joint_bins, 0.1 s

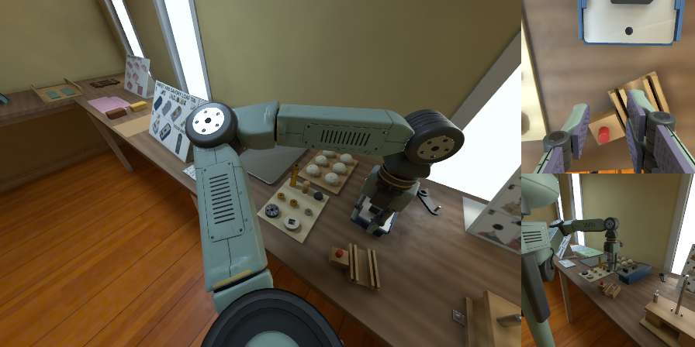R joints -31 111 73 123 64 92 -61, 528 -222 139, 1 -1 -100, -56 -83 0, 32. Torso joints 618. Base. Camera 238 12 533, 73 10 -68, 14 -99 0

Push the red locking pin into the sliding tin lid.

123 126 128 138 129 125 124 68 128 128 128 128
